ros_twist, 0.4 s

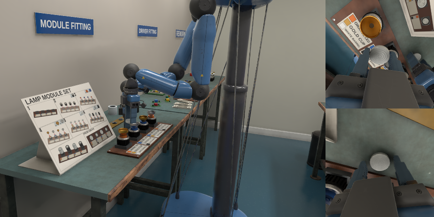R 436 94 824, 0 0 -100, 30 -95 0, 62. L 379 257 928, 0 0 -100, 61 -79 1, 45. Base. Camera 94 1486 1314, 11 -96 -25, -99 -12 4

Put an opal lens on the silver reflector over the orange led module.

right_twist: {linear: {x: 0.002, y: 0.000, z: -0.013}, angular: {x: 0.00, y: 0.00, z: 0.00}}
right_gripper: {position: 0.062}
left_twist: {linear: {x: 0.000, y: 0.000, z: 0.000}, angular: {x: 0.00, y: 0.00, z: 0.00}}
left_gripper: {position: 0.036}
cmd_vel: {linear: {x: 0.000, y: 0.000}, angular: {z: 0.000}}
